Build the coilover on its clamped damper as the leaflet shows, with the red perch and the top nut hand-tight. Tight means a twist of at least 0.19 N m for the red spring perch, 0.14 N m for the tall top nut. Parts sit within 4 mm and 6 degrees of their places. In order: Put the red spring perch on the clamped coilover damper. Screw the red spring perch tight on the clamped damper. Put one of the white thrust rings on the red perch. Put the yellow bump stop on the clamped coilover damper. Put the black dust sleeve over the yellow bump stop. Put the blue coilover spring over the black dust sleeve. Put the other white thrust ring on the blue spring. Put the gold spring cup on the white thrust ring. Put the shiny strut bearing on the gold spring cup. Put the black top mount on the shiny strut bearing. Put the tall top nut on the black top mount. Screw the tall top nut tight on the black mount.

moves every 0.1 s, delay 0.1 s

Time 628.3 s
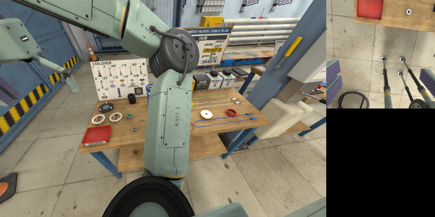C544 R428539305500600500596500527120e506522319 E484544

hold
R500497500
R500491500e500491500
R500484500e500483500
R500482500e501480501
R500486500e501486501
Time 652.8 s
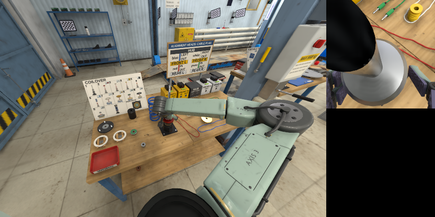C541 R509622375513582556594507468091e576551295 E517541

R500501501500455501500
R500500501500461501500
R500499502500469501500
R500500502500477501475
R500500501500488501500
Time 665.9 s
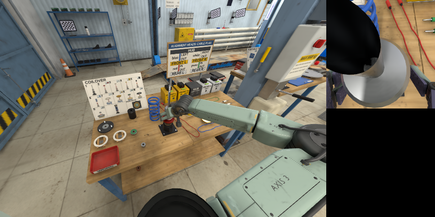C541 R509622375473582550592507539091e586555279 E517541

hold
R500500500500499500500
hold
hold
hold
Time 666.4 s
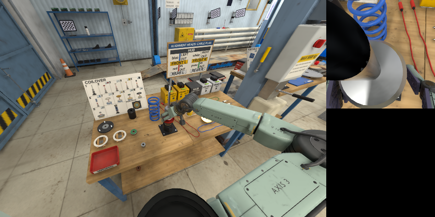C541 R509622375466582547586507550079e587558278 E517541

hold
hold
hold
R500501500500510500500
R500502499500521500500e495488505
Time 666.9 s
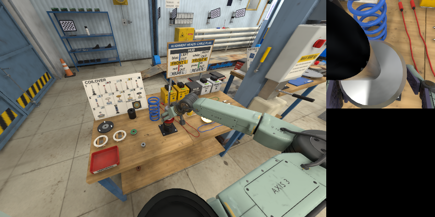C541 R509622375466582547587507549078e587558278 E517541

R500502499499530500500e496505512
R500502499499537500500e493514522
R500502499500545500500e486515535
R500502499500551500500
R500502499500555500500e463499557
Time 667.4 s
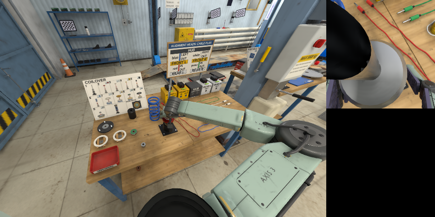C541 R509622375502581558599507487078e583559287 E517541

R500502498500557501500e453492558
R500502498500558501500
R500502498500558500500e446492547
R499502498500555500500e450488536
R499502498500552500500e453483527
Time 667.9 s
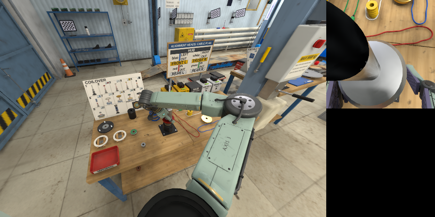C541 R510622375550582529540507409078e561557314 E517541

R498502499500544500500e463488519
R498502499500534500513e473493513
R498501499500520500500
R499501500
hold
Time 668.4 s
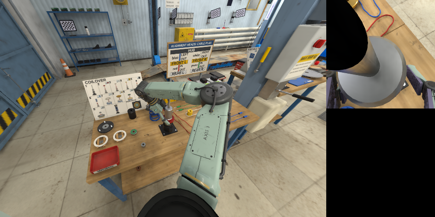C541 R509623374558582495481507402087e544552323 E517541

hold
R500500500500494500500
R500500500500485500500
R501499501500472500500
R501499502500461500500
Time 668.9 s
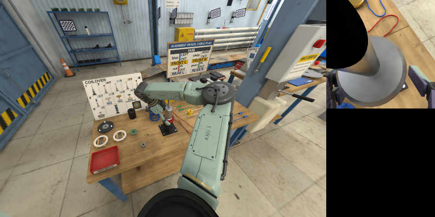C541 R509623374558582503496507400091e545551323 E517541

R501500501500452500500e534490474
R500501501500446500500e547500466
R500500501500444501500e557517459
R500500502500443501500e558521451
R500500501500443500500
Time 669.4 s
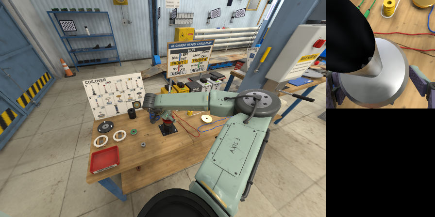C541 R509623375532582547576507436091e564549308 E517541

R499500501500446500500
R499500501500450501500
R499500501500455501500
R500500501500459501500e517512472
R500500501500466501500
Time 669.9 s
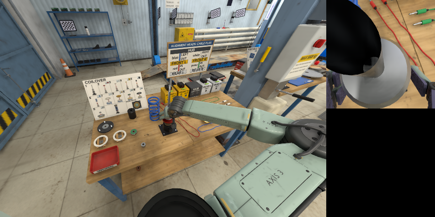C541 R509623375483582555598507521091e584554283 E517541

R500500502500474501475
R500500501500485501500
hold
R500500500500499500500
hold
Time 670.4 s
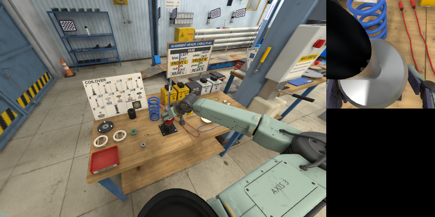C541 R509623375466582547586508550079e587560278 E517541

hold
hold
hold
R500500500500501500500
R500500500500510500500
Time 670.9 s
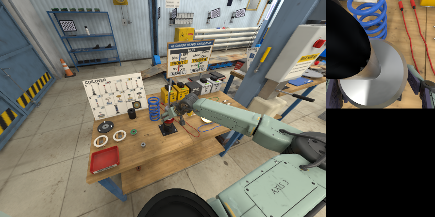C541 R509623375466582546586508550078e587560278 E517541

R500501500500520500500e495487505
R500501499500530499500e496504512
R501501499499537499500e493513522
R501501499500544500500
R501501499500549500500
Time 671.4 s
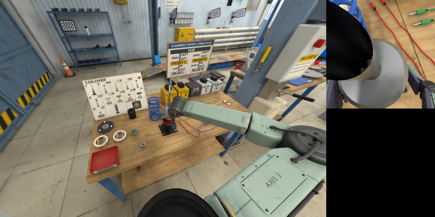C541 R509623375492582557600507504078e585560283 E517541

R501501499500552500500e464493553
R500501499499555501500
R500501498500557501500
R500501498500558500500e448496548
R499501498500556500500e449489538
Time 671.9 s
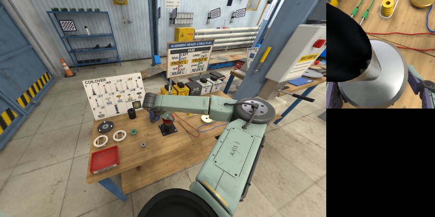C541 R510623375542582539560507420078e566558309 E517541

R499501498500552500500e452483528
R499501498500543500500e464490519
R498501498500535500500e472490512
R498501499500521500513e482490506
R498501499500510500500
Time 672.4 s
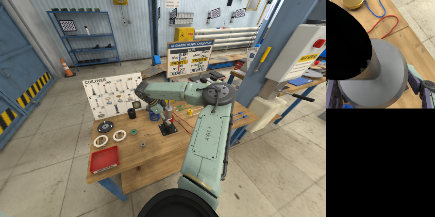C541 R510623374558582497485507401079e546552323 E517541

hold
hold
hold
hold
R500500500500495500500
R501500501500486500500
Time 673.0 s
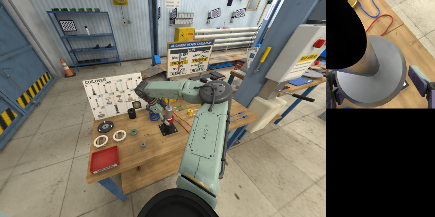C541 R509623374558582495481507402091e543550324 E517541

R501500501500473500500
R501499501500462500500
R500500501500452500500e537495475
R500500501500446500500e550510469
R500501501500443501500e558519460
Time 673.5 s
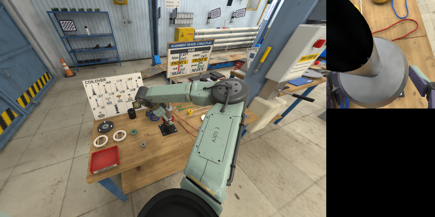C541 R510623375552581525533507406091e553546317 E517541

R500500502500443501500
R500500502500444500500
R499500501500445500500e543508445
R499501500500448501500
R500500501500454501500
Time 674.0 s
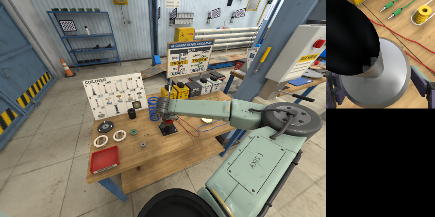C541 R509623375508582557597507478091e578552292 E517541

R500500501500459501500
R499500501500466501500
R500500501500472501475
R500499501500483501500
hold
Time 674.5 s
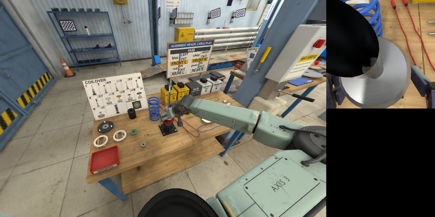C541 R509623375469582549589507544091e586556279 E517541

R500500501500498500500
R499501500
R499501500500500500500
hold
hold
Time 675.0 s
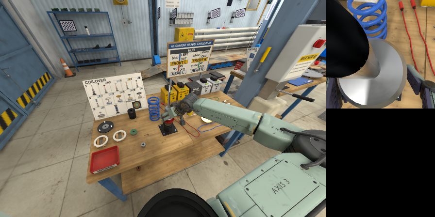C541 R509623375466582546586508550079e587558278 E517541

R499501500500501500500
R499501500500508500500
R500501500500518500500e495488504
R500502499499528499500e496502511
R500502499499537499500e495516521
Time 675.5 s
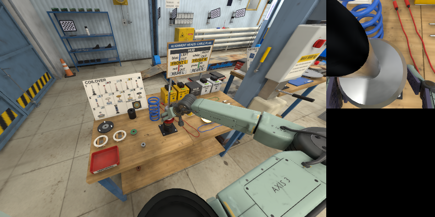C541 R509623375471581550591508540079e586555279 E517541

R500502499500544500500e488517533
R500502499500549500500e477507545
R500502499500554500500
R500502499500557500500
R500502499500558500500e449492555
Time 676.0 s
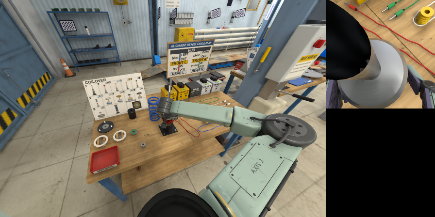C541 R510623375516582555592507462079e577560297 E517541

R500502498500558500500e446486547
R499502498501556500500e448486538
R499502498501552500500e451483529
R498502499501545500500e461489521
R498502499501536500500
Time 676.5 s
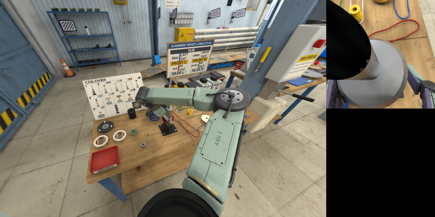C541 R510623375555582516518507402079e552553320 E517541

R498501499501524500512e483498508
hold
R500500500501503500500
hold
hold
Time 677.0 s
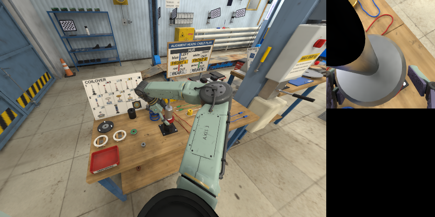C541 R509623374558582495481508402091e544551324 E517541

hold
R500499500500491500500
R501499501500479500500
R501499501500466500500
R501499501500457500500
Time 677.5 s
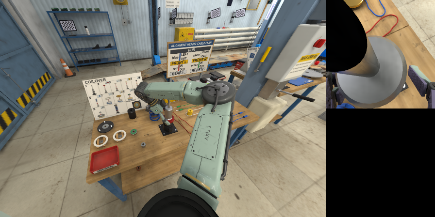C541 R510623374558582503495508400091e546550322 E517541

R500500501500450500500e541498472
R500500502500446500500e550506465
R499501502500444500500e558519457
R499500501500443500500e556519449
R499500501500445500500
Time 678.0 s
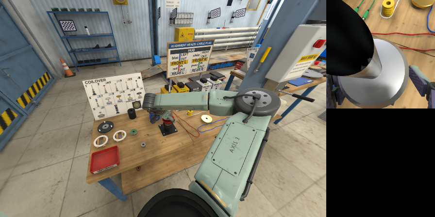C541 R509623375533582547575507435091e567550306 E517541

R500500501500447500500
R500501501500451501500e529510454
R500500501500457501500
R500500502500463501500e514512477
R500499502500469501500
